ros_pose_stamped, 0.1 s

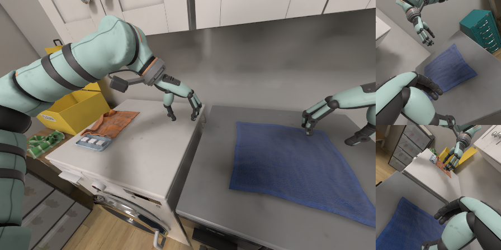R 492 -153 281, 0 0 -100, 31 95 0, 44, tips 12 11 104, 18 68 105, 3 68 106. L 495 153 282, 0 0 -100, -31 95 0, 40, tips 12 -13 104, 18 -65 105, 4 -66 105. Base. Head 20 22. Camera 241 30 474, 72 32 -62, 33 -94 -10
right_pose: {position: {x: 0.4920, y: -0.1525, z: 0.2814}, orientation: {x: -0.158, y: -0.988, z: -0.001, w: 0.001}}
right_gripper: {position: 0.0438}
right_thumb: {thumb_x: 0.0124, thumb_y: 0.0113, thumb_z: 0.1045}
right_index: {index_x: 0.0179, index_y: 0.0675, index_z: 0.1053}
right_middle: {middle_x: 0.0031, middle_y: 0.0679, middle_z: 0.1055}
left_pose: {position: {x: 0.4947, y: 0.1531, z: 0.2822}, orientation: {x: -0.155, y: 0.988, z: -0.001, w: 0.002}}
left_gripper: {position: 0.0401}
left_thumb: {thumb_x: 0.0123, thumb_y: -0.0128, thumb_z: 0.1043}
left_index: {index_x: 0.0177, index_y: -0.0655, index_z: 0.1054}
left_middle: {middle_x: 0.0035, middle_y: -0.0656, middle_z: 0.1051}
base: {forward: 0.0000, left: 0.0000, turn_left: 0.000}
head: {pan: 0.350, tilt: 0.385}

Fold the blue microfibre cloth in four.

right_gripper: {position: 0.0442}
right_thumb: {thumb_x: 0.0125, thumb_y: 0.0110, thumb_z: 0.1045}
right_index: {index_x: 0.0179, index_y: 0.0677, index_z: 0.1053}
right_middle: {middle_x: 0.0032, middle_y: 0.0679, middle_z: 0.1055}
left_pose: {position: {x: 0.4947, y: 0.1532, z: 0.2822}, orientation: {x: -0.155, y: 0.988, z: -0.002, w: 0.002}}
left_gripper: {position: 0.0400}
left_thumb: {thumb_x: 0.0124, thumb_y: -0.0126, thumb_z: 0.1043}
left_index: {index_x: 0.0177, index_y: -0.0648, index_z: 0.1053}
left_middle: {middle_x: 0.0036, middle_y: -0.0648, middle_z: 0.1051}
base: {forward: 0.0000, left: -0.0481, turn_left: 0.000}
